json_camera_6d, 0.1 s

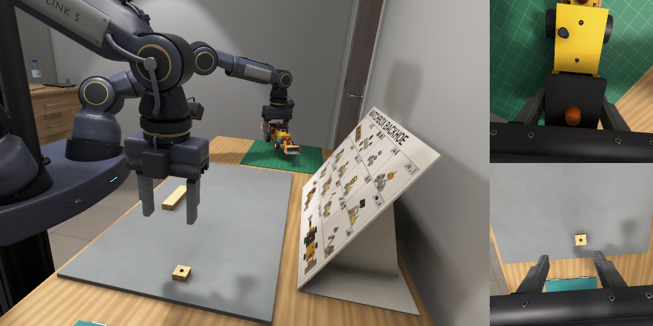R -118 76 461, -7 92 38, 98 14 -17, 62. L 120 -108 1181, -7 93 35, -95 5 -31, 68. Base. Camera 369, 7 -94 -35
{"right": {"position": [-0.118, 0.076, 0.461], "rotation": [0.207, -0.362, 0.909, 0.976, 0.139, -0.167], "gripper": 0.062}, "left": {"position": [0.120, -0.108, 1.181], "rotation": [0.310, 0.353, -0.883, -0.948, 0.049, -0.313], "gripper": 0.068}, "base": [0.000, 0.000, 0.000]}

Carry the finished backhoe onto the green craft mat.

{"right": {"position": [-0.118, 0.076, 0.461], "rotation": [0.207, -0.362, 0.909, 0.976, 0.138, -0.167], "gripper": 0.062}, "left": {"position": [0.119, -0.091, 1.188], "rotation": [0.310, 0.352, -0.883, -0.948, 0.050, -0.313], "gripper": 0.062}, "base": [0.000, 0.000, 0.000]}
